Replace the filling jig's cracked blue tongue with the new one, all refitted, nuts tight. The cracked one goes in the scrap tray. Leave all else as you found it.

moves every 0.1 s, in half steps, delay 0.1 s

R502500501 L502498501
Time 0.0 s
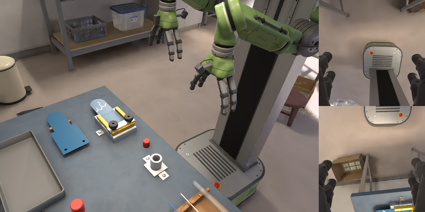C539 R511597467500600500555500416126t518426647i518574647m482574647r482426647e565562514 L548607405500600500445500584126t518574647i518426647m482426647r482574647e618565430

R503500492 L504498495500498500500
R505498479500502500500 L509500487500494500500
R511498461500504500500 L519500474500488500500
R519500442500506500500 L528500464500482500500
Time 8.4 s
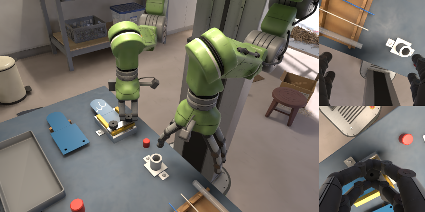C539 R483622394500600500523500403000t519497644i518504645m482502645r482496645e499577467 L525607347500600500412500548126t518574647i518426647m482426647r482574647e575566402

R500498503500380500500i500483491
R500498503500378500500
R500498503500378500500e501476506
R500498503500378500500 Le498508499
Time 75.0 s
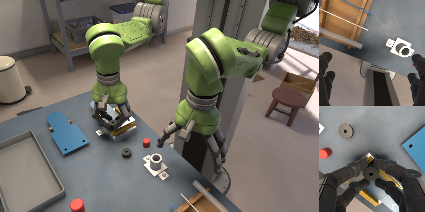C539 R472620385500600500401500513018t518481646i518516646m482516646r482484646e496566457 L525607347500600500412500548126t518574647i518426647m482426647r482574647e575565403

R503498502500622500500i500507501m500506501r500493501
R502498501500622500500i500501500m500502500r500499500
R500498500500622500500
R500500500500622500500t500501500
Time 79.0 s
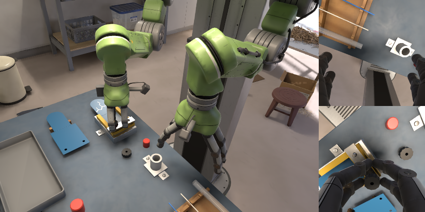C539 R476621386500600500531500405000t519495647i518508647m482520646r482481646e496580457 L525607347500600500412500548126t518574647i518426647m482426647r482574647e575565403

R492498519500380500500
R489498515499380502500r500505499
R486498512499378502500
R484500508500380500500
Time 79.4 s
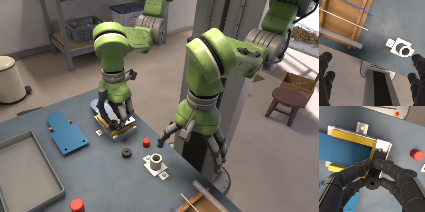C539 R474621389500600500588500453000t519495647i518508647m482520646r482481647e497577460 L525607347500600500412500548126t518574647i518426647m482426647r482574647e575565403

R483500503500378500500
R482498497500378500500i500495498
R484498496500380500500e496472495 Le500502500
R486498492499380502500
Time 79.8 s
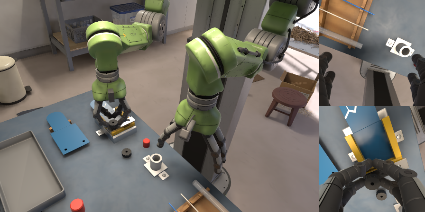C539 R470621389501600500592499539000t519495647i518508647m482520646r482481647e497573460 L525607348500600500412500548126t518574647i518426647m482426647r482574647e575565403

R488500489499378502500
R491500486499378502500t500503498
R494498484499380502500
R499498484499380502500i500496498
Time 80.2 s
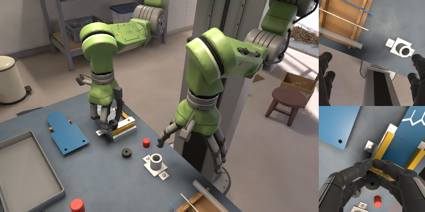C539 R467621386500600500518500598000t519495646i518508647m482520646r482481647e495567457 L525607347500600500412500548126t518574647i518426647m482426647r482574647e575565403

R502498484500380500500t500503499
R506498485500380500500e497494488
R511498485500378500500e498502489
R514500491500378500500t500502499e500502493
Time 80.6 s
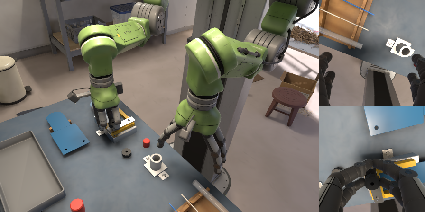C539 R468621382500600500445500583000t519495646i518508647m482520646r482481647e495565455 L525607347500600500412500548126t518574647i518426647m482426647r482574647e575565403

R513498492500388500500e502498497
R510496497497428500500e501502498
R504494501
R500490503500496500500
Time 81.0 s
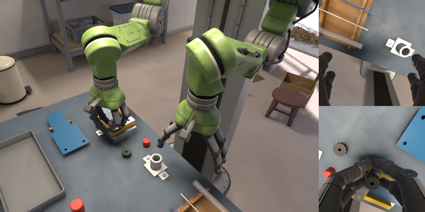C539 R470621381500600500405500533000t519495646i518508646m482520646r482481647e495566453 L525607347500600500412500548126t518574647i518426647m482426647r482574647e575565403

R499484502
R502480501
R502478501
R502486501
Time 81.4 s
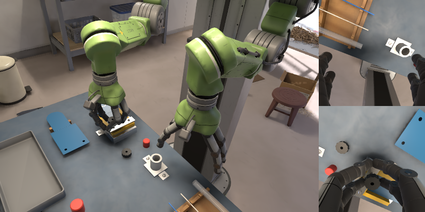C539 R470618381500600500405500532000t519495646i518508646m482520646r482481647e495565453 L525607347500600500412500548126t518574647i518426647m482426647r482574647e575565403

hold
hold
hold
R496494495500522500500
R495490486500548500500
